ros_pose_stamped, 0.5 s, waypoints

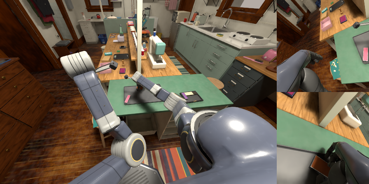R 674 -342 15, 0 0 -100, 71 -71 0, 30, tips 16 16 107, 16 78 108, 6 43 74, -10 40 66, -22 39 59. L 510 -12 272, 0 0 -100, -100 0 0, 96, tips 15 12 123, 21 -106 124, 4 -106 125, -13 -107 122, -28 -104 102. Camera 106 -39 615, 62 -32 -71, -45 -89 0
right_pose: {position: {x: 0.6743, y: -0.3416, z: 0.0146}, orientation: {x: -0.924, y: -0.383, z: -0.001, w: 0.000}}
right_gripper: {position: 0.0300}
right_thumb: {thumb_x: 0.0161, thumb_y: 0.0157, thumb_z: 0.1071}
right_index: {index_x: 0.0158, index_y: 0.0780, index_z: 0.1080}
right_middle: {middle_x: 0.0061, middle_y: 0.0433, middle_z: 0.0739}
right_ring: {ring_x: -0.0103, ring_y: 0.0404, ring_z: 0.0663}
right_little: {little_x: -0.0218, little_y: 0.0395, little_z: 0.0591}
left_pose: {position: {x: 0.5097, y: -0.0120, z: 0.2721}, orientation: {x: -0.707, y: 0.707, z: 0.002, w: 0.000}}
left_gripper: {position: 0.0960}
left_thumb: {thumb_x: 0.0151, thumb_y: 0.0120, thumb_z: 0.1231}
left_index: {index_x: 0.0211, index_y: -0.1057, index_z: 0.1242}
left_middle: {middle_x: 0.0040, middle_y: -0.1062, middle_z: 0.1253}
left_ring: {ring_x: -0.0125, ring_y: -0.1069, ring_z: 0.1215}
left_little: {little_x: -0.0281, little_y: -0.1044, little_z: 0.1022}

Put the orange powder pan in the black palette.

right_pose: {position: {x: 0.6751, y: -0.3416, z: 0.0040}, orientation: {x: -0.924, y: -0.383, z: -0.002, w: 0.000}}
right_thumb: {thumb_x: 0.0153, thumb_y: 0.0152, thumb_z: 0.1070}
right_index: {index_x: 0.0157, index_y: 0.0778, index_z: 0.1080}
right_middle: {middle_x: 0.0061, middle_y: 0.0433, middle_z: 0.0740}
right_ring: {ring_x: -0.0103, ring_y: 0.0404, ring_z: 0.0665}
right_little: {little_x: -0.0215, little_y: 0.0395, little_z: 0.0584}
left_pose: {position: {x: 0.5096, y: -0.0119, z: 0.2720}, orientation: {x: -0.708, y: 0.707, z: 0.002, w: 0.000}}
